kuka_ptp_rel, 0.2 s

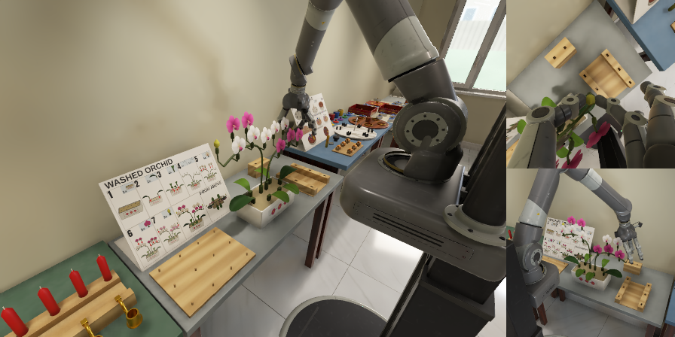R joints -1 34 -36 108 14 40 77, 559 -285 285, 13 -17 -98, -69 -72 3, 12, tips 0 -19 174, 30 95 176, 0 16 177, -30 94 176. Torso joints 839. Base. Camera 24 621 642, 56 -67 -48, -76 -65 3

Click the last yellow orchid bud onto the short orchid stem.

PTP_REL {A1 -0.22, A2 -0.44, A3 -0.31, A4 0.06, A5 -0.40, A6 0.39, A7 0.02}
GRIP(15.6)
SET_thumb({thumb_x 0.0, thumb_y -4.3, thumb_z 0.8})
SET_middle({middle_x 0.0, middle_y 6.0, middle_z 1.3})
